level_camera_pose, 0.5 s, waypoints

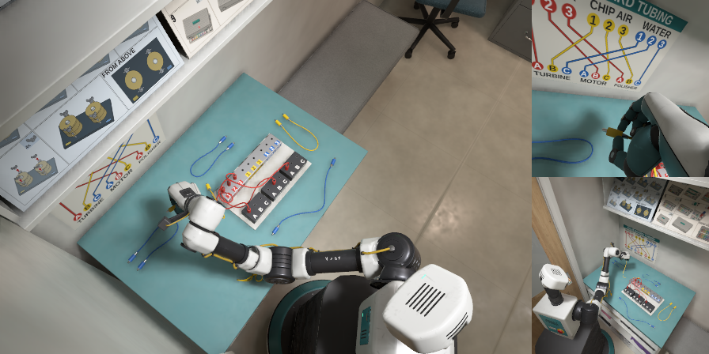R -211 1076 378, -28 96 -5, -45 -8 89, 1, tips 18 33 107, 18 55 110, 7 44 66, -10 42 59, -22 41 53. Base. Camera 1272, 5 91 41, 100 -5 0
R447769345472596495455492589001t500500500i500500500m500500500r500500500l500500500 B500500500

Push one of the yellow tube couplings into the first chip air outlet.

R442756333484599497410487542000t499502499i501493496l501499501
